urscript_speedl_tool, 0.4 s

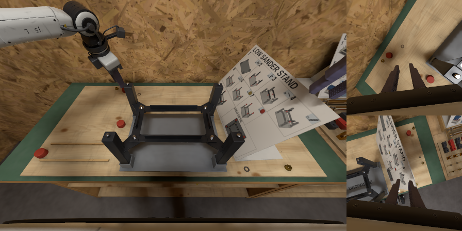R 349 182 230, 8 97 23, 90 3 -43, 27. L -242 336 478, -2 95 31, 69 24 -68, 33. Base. Head 0 50. Camera 505, 0 77 64, 100 0 0

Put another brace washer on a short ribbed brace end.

speedl(in_tool([0.000, 0.000, 0.000, 0.00, 0.00, 0.00]), a=5) # right
rq_move(201) # right
speedl(in_tool([0.143, -0.037, 0.196, 0.02, 0.11, -1.31]), a=5) # left
rq_move(189) # left
set_base([0.000, 0.000, 0.000])
set_head([0.00, 0.00])
